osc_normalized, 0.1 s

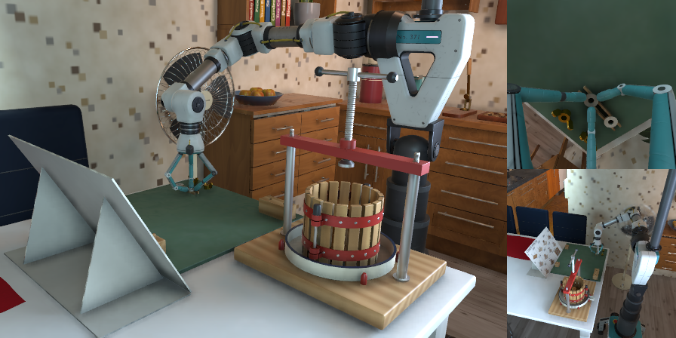R 343 -557 757, 0 0 -100, 27 -96 0, 21, tips 0 -17 166, 15 9 167, -15 8 167. Base. Camera 1263 419 1234, -75 -60 -28, -63 78 2

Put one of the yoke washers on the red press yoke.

[0.000, 0.000, 0.000, 0.000, 0.000, 0.000, 0.79, 0.000, 0.000, 0.000, 0.000, 0.000, 0.000, -0.003, 0.007, -0.002, 0.000, 0.000, 0.000]
